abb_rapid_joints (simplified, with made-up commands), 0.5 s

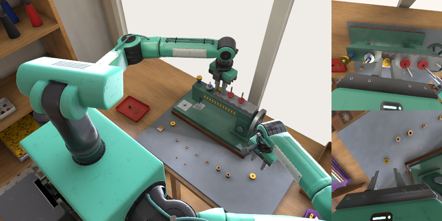R joints 88 53 -102 110 -97 77 -108, 541 -269 141, 0 0 -100, 25 97 0, 40. L joints 91 14 -88 72 90 -93 -127, 681 24 259, 0 0 -100, -8 -100 0, 23. Torso joints 741. Base. Camera -33 -382 1068, 44 47 -76, 68 -73 -6
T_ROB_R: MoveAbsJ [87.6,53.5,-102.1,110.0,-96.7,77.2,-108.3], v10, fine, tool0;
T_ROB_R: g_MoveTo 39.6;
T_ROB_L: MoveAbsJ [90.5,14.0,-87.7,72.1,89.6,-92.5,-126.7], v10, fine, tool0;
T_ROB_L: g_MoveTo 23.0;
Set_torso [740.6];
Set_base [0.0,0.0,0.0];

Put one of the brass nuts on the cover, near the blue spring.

T_ROB_R: MoveAbsJ [87.4,53.5,-102.1,110.0,-96.8,77.1,-108.3], v10, fine, tool0;
T_ROB_L: MoveAbsJ [90.1,13.9,-87.1,72.0,88.9,-93.0,-160.9], v10, fine, tool0;
T_ROB_L: g_MoveTo 34.0;
